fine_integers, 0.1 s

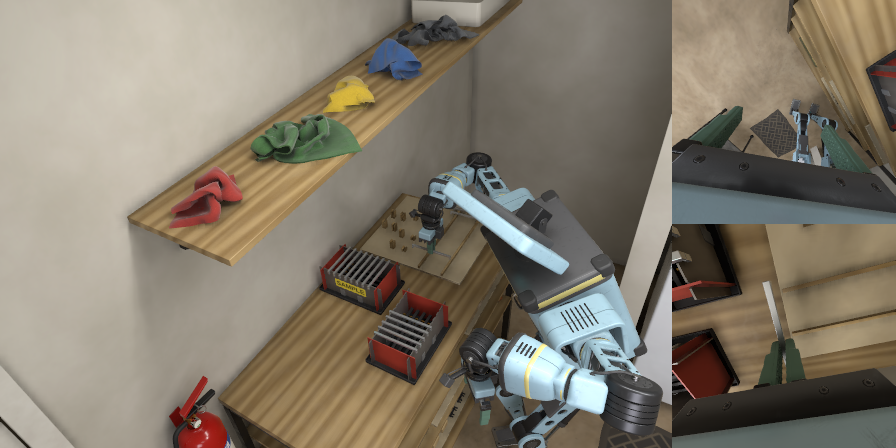R 296 -390 969, 1 -1 -100, -65 -76 0, 7. L 365 318 1085, 0 0 -100, 0 -100 0, 110. Base. Camera 643 1025 2275, 0 -79 -62, -98 11 -14
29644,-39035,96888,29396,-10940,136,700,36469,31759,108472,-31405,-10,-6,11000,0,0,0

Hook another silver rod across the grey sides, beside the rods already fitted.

32350,-34542,97743,29417,-10958,133,1,36494,31756,108450,-31416,-12,-3,11000,5,0,5
